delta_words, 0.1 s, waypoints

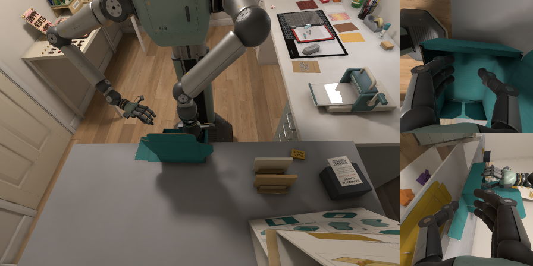R -342 793 642, 83 31 -47, 27 -95 -14, 28, tips 0 -23 145, 23 22 146, 0 22 147, -23 22 147. L -108 790 492, 0 100 0, -7 0 -100, 45, tips 0 32 145, 23 -30 147, 0 -31 146, -23 -31 147. Base. Camera 1666, -9 82 56, 99 11 0

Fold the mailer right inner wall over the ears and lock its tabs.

R away 1 ccw 1 open 1t500500500i500500500m500500500r500500500 L left 1 down 20 near 1 ccw 1 open 1t500501500i500499500m500500500r500500500 B501499500
